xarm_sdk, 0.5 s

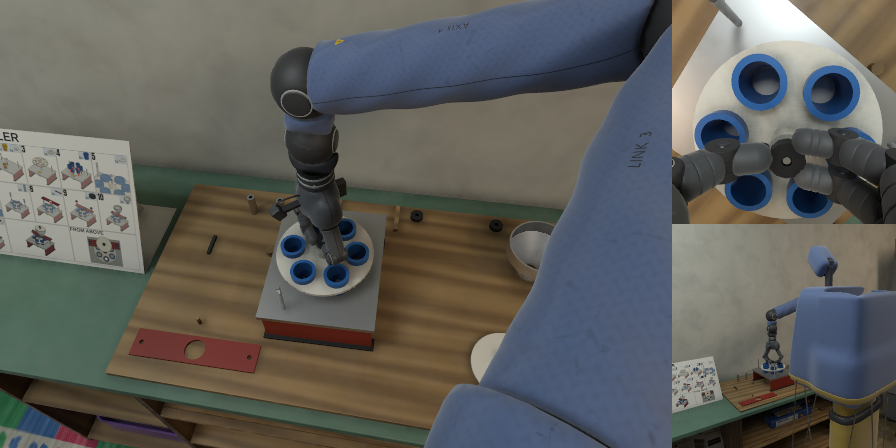R 658 -141 169, -2 0 -100, 89 46 -2, 15, tips 0 -21 157, 15 15 159, -15 19 160. Camera 141 -215 907, 61 6 -79, 4 -100 -4
arm.set_servo_cartesian([658.2, -140.9, 168.6, -179.0, -0.2, 117.6])
arm.set_gripper_position(86)
arm.move_thumb(0.0, -20.6, 157.4)
arm.move_index(15.2, 15.3, 159.0)
arm.move_middle(-15.2, 19.2, 159.8)

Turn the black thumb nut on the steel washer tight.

arm.set_servo_cartesian([659.0, -141.3, 168.9, -179.0, -0.3, 103.4])
arm.set_gripper_position(0)
arm.move_thumb(0.0, -5.7, 150.4)
arm.move_index(15.2, 9.6, 155.7)
arm.move_middle(-15.2, 2.8, 152.0)
